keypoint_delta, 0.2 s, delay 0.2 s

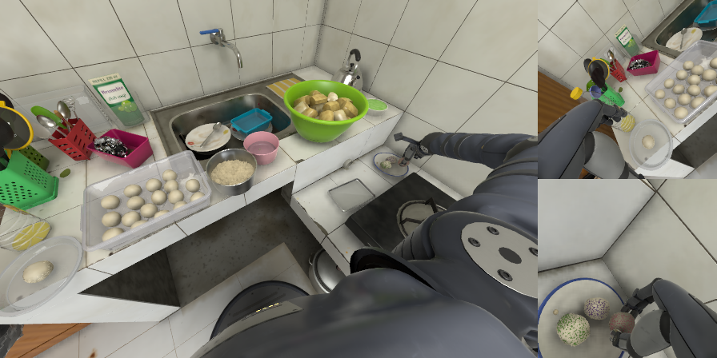R 609 582 560, 8 100 3, 54 -7 84, 24, tips 21 26 125, 21 66 126, 4 65 125, -10 37 59, -21 38 54. L -431 213 29, 0 100 0, 41 0 -91, 96, tips 15 12 123, 21 -106 124, 4 -106 125, -13 -107 122, -28 -104 102. Head -24 52. Camera 635, 0 79 62, 100 0 0

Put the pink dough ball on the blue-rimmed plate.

R501525500502499504497500496t500500499i500500500m500499500r500500499l501500500 L500500500 E501500
